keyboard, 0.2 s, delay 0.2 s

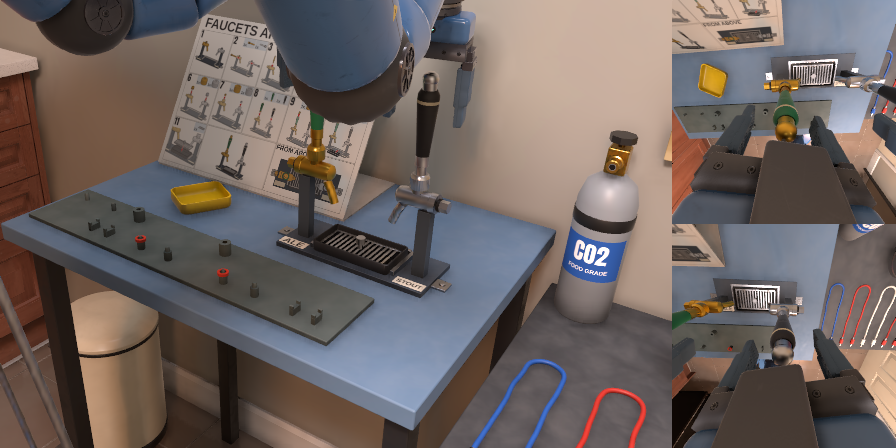R 123 264 833, 1 100 3, 94 0 -34, 80. L -25 265 928, 2 100 2, 69 0 -72, 79. Base. Camera 1360, 2 46 89, 100 -4 0

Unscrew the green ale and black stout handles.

R> d1 w1 x30 L> f1 w1 x29
